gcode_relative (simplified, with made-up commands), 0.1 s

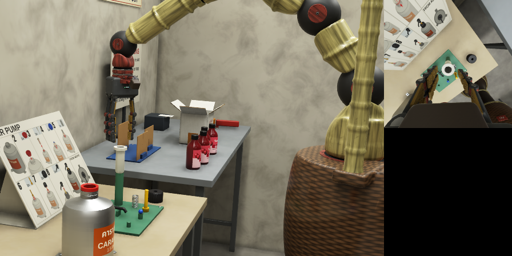R 696 214 977, -1 0 -100, -29 -96 0, 57. Camera -393 1386 1297, 56 -81 -18, -81 -58 6

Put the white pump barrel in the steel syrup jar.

G91 G1 X-0.6 Y0.3 Z-0.1 A0.4 B-0.1 C0.0 S56.7
